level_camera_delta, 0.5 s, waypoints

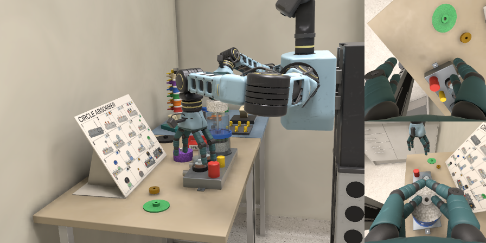R 119 235 1415, -33 55 -77, -92 0 39, 0, tips 19 -5 131, 19 8 131, -19 20 131, -19 -14 131. L 16 356 1069, 0 100 1, -67 0 74, 105, tips 19 60 131, 19 -61 131, -19 -60 131, -19 60 131. Base. Camera 506, -1 23 97, 100 5 0

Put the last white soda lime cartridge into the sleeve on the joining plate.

R500521500t500502499i500497499m500494498r500505498 L500500500500500500499t500500500i500500500m500500500r500500500 B500500500
